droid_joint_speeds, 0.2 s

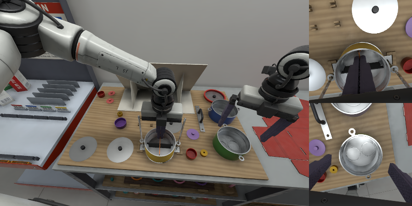R joints 118 43 -125 102 -72 72 -116, 465 -232 142, 0 0 -100, -24 -97 0, 128. L joints 109 16 -121 101 -75 62 85, 419 54 76, -1 0 -100, 15 -99 0, 1. Torso joints 359. Base. Head 13 45. Camera 149 18 530, 69 15 -71, 22 -98 0

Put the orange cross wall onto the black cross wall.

[0.00, 0.00, 0.00, 0.00, 0.00, 0.00, 0.00, 0.00, -0.09, -0.03, -0.06, -0.03, -0.09, -0.08, 0.02, 1.00, 0.000, 0.000, 0.000, 0.00, 0.00, 0.00]
